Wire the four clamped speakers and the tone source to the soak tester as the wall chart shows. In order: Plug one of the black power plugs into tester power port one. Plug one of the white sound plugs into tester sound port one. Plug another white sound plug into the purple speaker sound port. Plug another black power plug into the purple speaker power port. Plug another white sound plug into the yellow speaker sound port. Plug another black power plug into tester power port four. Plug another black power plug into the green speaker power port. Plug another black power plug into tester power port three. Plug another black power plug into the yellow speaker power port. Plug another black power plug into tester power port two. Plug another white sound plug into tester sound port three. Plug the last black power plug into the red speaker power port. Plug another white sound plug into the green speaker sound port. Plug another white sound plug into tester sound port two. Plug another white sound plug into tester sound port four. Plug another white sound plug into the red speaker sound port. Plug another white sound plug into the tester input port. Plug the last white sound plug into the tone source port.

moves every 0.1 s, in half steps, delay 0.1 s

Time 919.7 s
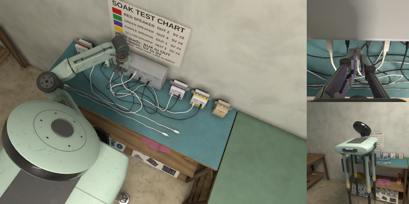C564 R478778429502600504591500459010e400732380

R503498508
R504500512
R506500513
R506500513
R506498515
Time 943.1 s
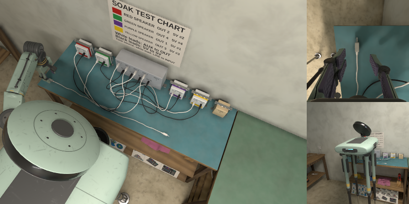C564 R371790426497600502543500590052e370735335

hold
hold
hold
R500514500500500500468
R498530498
R498540498
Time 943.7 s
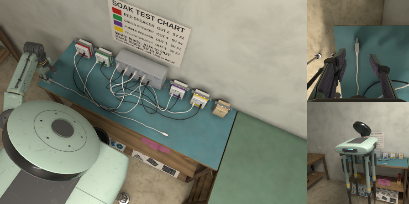C564 R371792426497600502543500590050e370736335

R498540500
R500536500e498510500
R500530500
R500516500
hold
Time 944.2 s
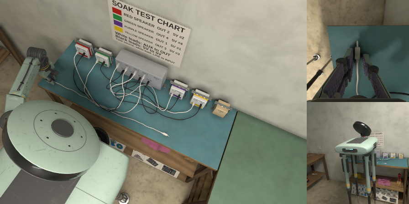C564 R371801426497600502543500590020e369740334

hold
R500500500500500498480
hold
hold
hold
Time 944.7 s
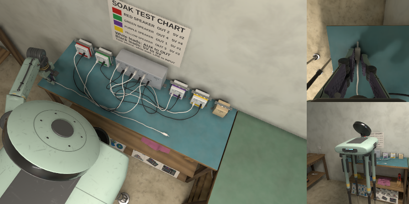C564 R370801426497600501543500590011e369740334

hold
hold
hold
hold
hold
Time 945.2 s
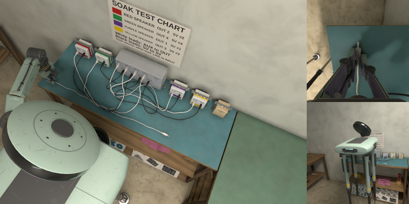C564 R371801426497600501543500590010e369740334

hold
R506480497
R514458496500502500500
R529438493500510500500
R547426493500520500500e508460497
R565414490498530500500e510454498
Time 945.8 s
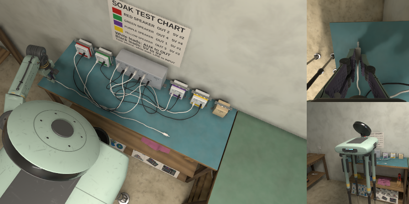C564 R374794425497600502546500589010e370737334

R581408488498536500500e512452502
R595416487500540500500e513458506
R605434488500540498500e512470510
R617460486498536498500e511480517
R625486485498534498500e512486526
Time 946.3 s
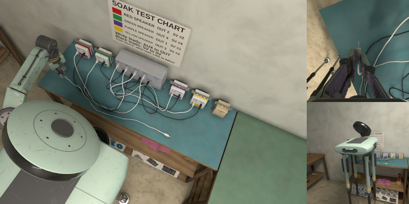C564 R396772421497600503571500570010e373726334

R629498484500534498500e513490532
R629500484500532498500e514494540
R629502484500532498500e517494546
R629502484500532498500e525492555
R631500484500532498500e532490564
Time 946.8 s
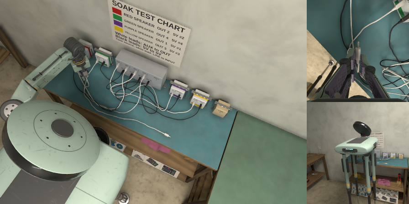C564 R429770416498600503589500546010e377723343

R631500484500532498500e537490569
R631500484500534498500e546488574
R631500484500534498500e554486577
R629500484500532498500e559500584
R627500483500532498500e565522593
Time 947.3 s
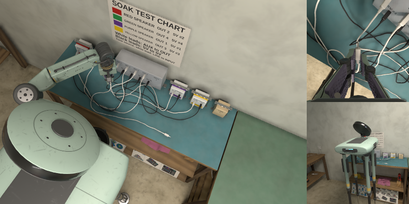C564 R463770411499600504599500517010e388719361

R629500482500532498500
R627500485500532500500
R629500484500532500500
R627504485500534498500e598494562
R608518490502536498500e584502548
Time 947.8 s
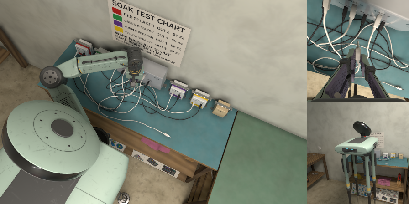C564 R497770406499600503599501487010e411721383

R585530497502536498500e567516540
R556532508500528498500
R531526519500518498500
R516516526500510498500
R512508524
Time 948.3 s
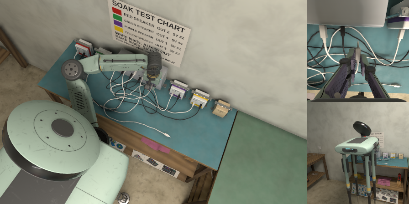C564 R517776406501600503592500461010e428724393

R506504515
hold
hold
hold
R500500502
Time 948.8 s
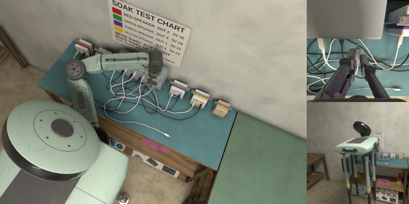C564 R519778409502600503591500460010e429725394

R501500504
R503500510
R504500514
R506500515
R506500513502500500500
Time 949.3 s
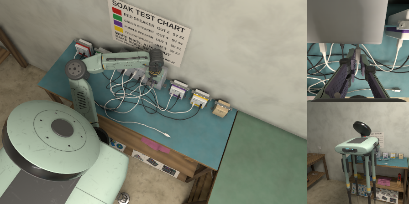C564 R520778412502600502591500460010e430726394

R506498513
R506498515
R507498519
R507498517e506494499
R507498517
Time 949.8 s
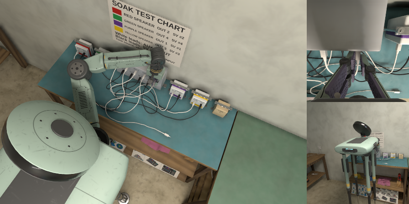C564 R521778414501600502591500459010e432726395

R504498512
R500498502
R497498496
R497498494
hold
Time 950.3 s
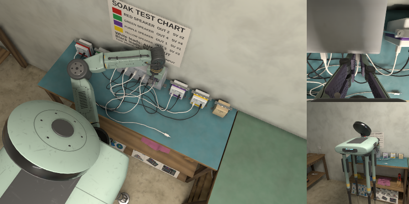C564 R521778415502600503591500460010e432726395

hold
R497498496498500500510
hold
hold
hold
hold
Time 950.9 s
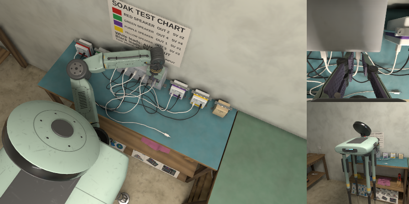C564 R521777414502600503591499460020e432726395

hold
R497490496
R497472490
R494462477500502500532
R491464457500508500500e488476488
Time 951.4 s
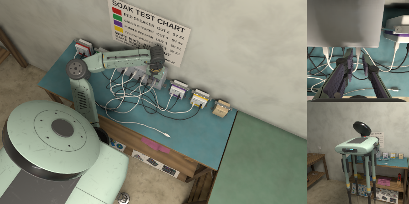C564 R521774413502600503591499459020e431724394

R497478440500524500500
R510492432500548500500
R519506428500566502500
R525512423500572502500e520518513
R528518417498572500500e526518514
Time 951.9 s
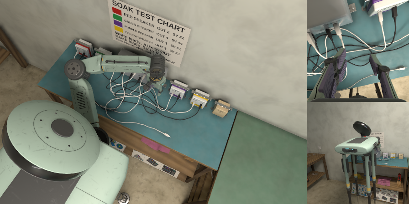C564 R522771396502600503570501428052e431723394

R529524413498570500500e533524517
R532530406498570500500e539522518
R532534404500570500500
R532534404500570500500
R532536402498572500500
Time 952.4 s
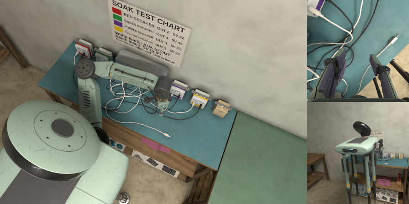C564 R529778372503600501512501401052e440729398

R532536404498572500500e573528515
R529536409498568500500e574520509
R525534423500556500500
R517534451500534498500
R507526479498514498500
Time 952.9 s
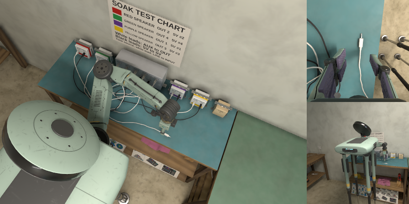C564 R536787349503600499455501411052e460735401

R503512493
hold
R500500500500500500500
hold
R500508502500500500468
R500522502500498500500
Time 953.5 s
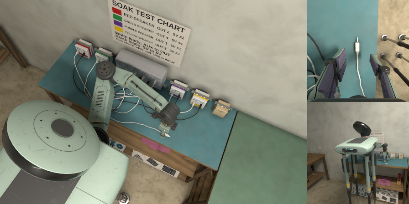C564 R537790347503600498452500412052e462737401

R502534502
R502540500
R502540500
R500534500e498512502
R500522500e500504500
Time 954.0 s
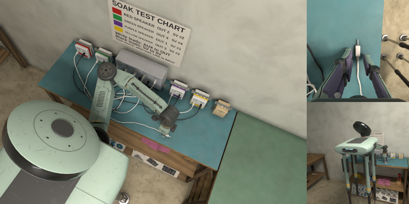C564 R537798347503600498453500412020e463742402

hold
hold
R500500500500500500480
hold
hold
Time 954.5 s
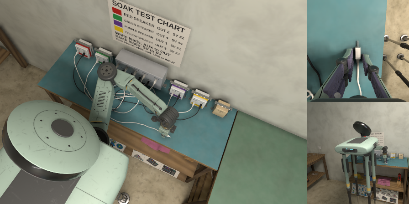C564 R537801347503600498453500412019e462742402

hold
hold
hold
hold
hold
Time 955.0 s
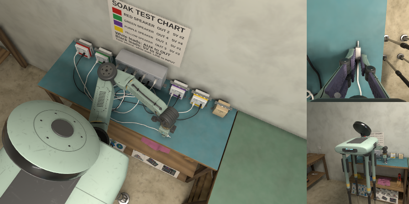C564 R537801347503600498453500412010e463742402

hold
hold
R501480504
R505460507500496500500
R534456513500474500500
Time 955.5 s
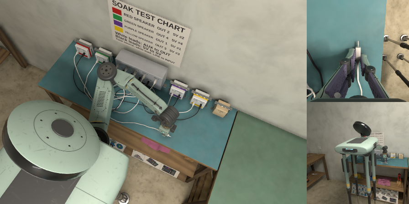C564 R538798348503600498453500412010e462742402

R573464517500448500500e555466490
R602470521500432500500e580462482
R617474523500426500500e589464476
R623476522502424498500e593470472
R623478524502424498500e594476465
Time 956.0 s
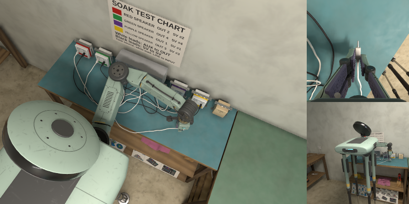C564 R560790353502600499503499400010e477733398

R623480524502422498500e593480460
R621480524501424496500e592484454
R619484522503428495500e591490450
R617490525502430498500e593500443
R603510525502432498500e583510445
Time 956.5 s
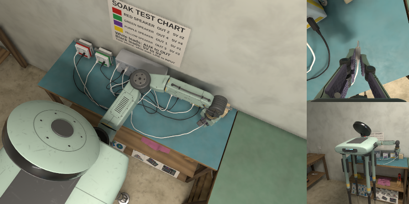C564 R592784358502600502565500424010e502729386

R589526525502432498500e571518449
R560526525504452497500
R536520527502472498500
R520514527502488498500
R512508524
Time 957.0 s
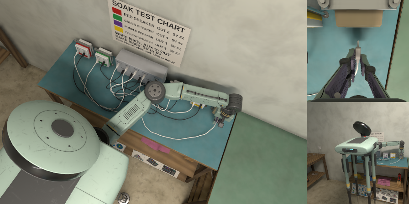C564 R609789364501600503591500459010e519733374

R507504517
hold
hold
hold
R502500502
R503500504
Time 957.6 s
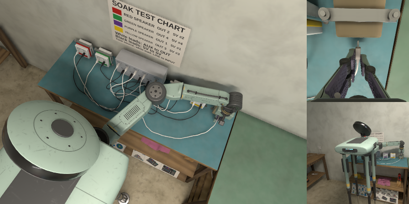C564 R611790367502600504591500459010e520734373

R505502507
R506500511
R506500513
R506500513
R506500513
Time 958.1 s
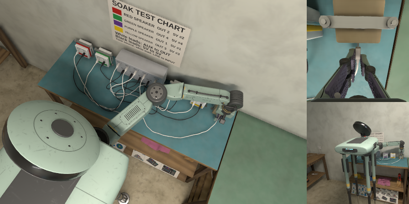C564 R612790369502600503591500459010e521735373

R508498515
R509498519
R509498517
R509500517
R506500513
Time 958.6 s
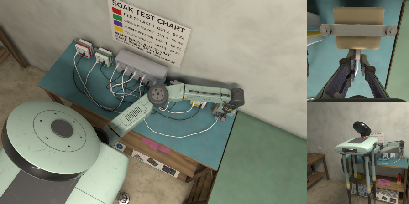C564 R613790371500600502591501459010e523736371

R502500502
R497500494
hold
hold
hold
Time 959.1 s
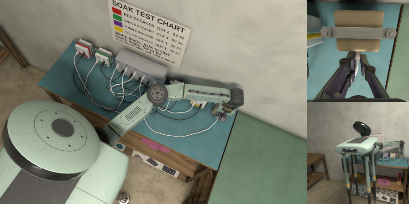C564 R613790372502600504591500459010e522735372

R499498496498500500510
hold
hold
hold
hold
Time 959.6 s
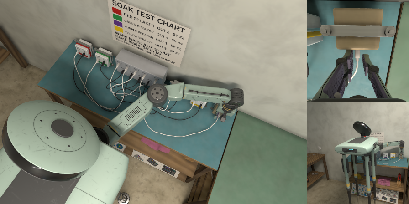C564 R613790371502600503591500459020e522735372

R498500500
R497490496
R497472492e497480496
R494452485500500500510e497470494
R488436474e493464495
R480424461e487454496
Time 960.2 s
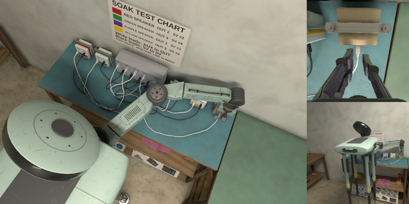C564 R612785370502600503591499459020e521732371

R468418452
R449424447502500500540
R427442446506500499540
R410464453506500499540
R400476457506500499540e428482545
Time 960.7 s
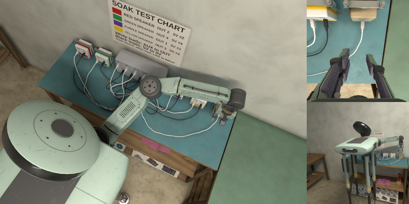C564 R601766358503600506591500459040e512720375

R393480460506500499540e426488544
R395482461506500499540e426482534
R395484459506502499540e436492530
R397484459506502499540e446506531
R395484461506500499536e447500524
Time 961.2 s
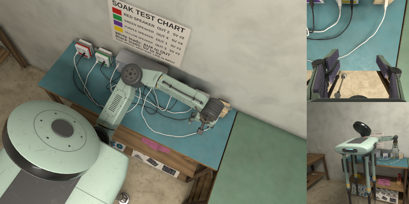C564 R574760347507599513591499458084e493715385

R399484463506500499500
R412486467506500499500
R438490477504500499500
R461494486
hold
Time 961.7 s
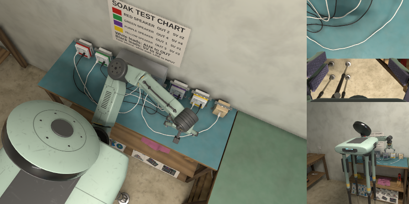C564 R550756339510598519591499458120e480713389

hold
R500500500500500502500
hold
R500500500
hold
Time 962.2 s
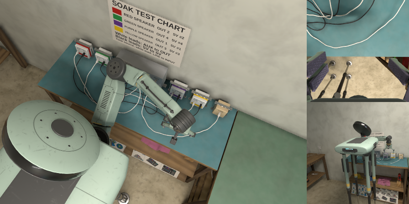C564 R548756338509598519591500458120e479712389

hold
hold
hold
hold
hold
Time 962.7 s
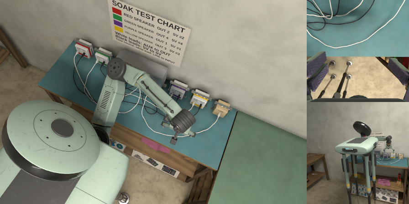C564 R548756338509598519591500458120e479712389

hold
hold
hold
hold
hold
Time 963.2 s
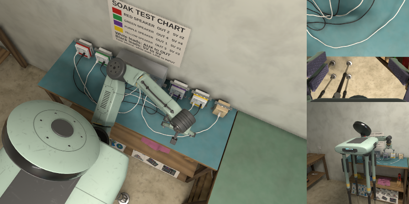C564 R548756338509598519591500458120e479712389

done
